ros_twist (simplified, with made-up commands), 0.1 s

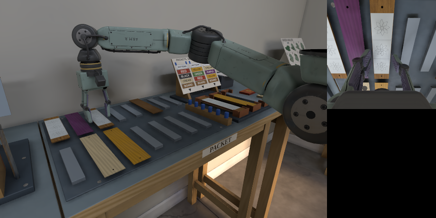R 755 277 22, 0 0 -100, 1 -100 0, 53. Base. Camera 151 440 260, 75 -55 -36, -59 -80 -1

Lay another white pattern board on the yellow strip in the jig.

twist: {linear: {x: 0.006, y: 0.000, z: -0.013}, angular: {x: 0.00, y: 0.00, z: 0.00}}
gripper: {position: 0.039}
cmd_vel: {linear: {x: 0.000, y: 0.000}, angular: {z: 0.00}}
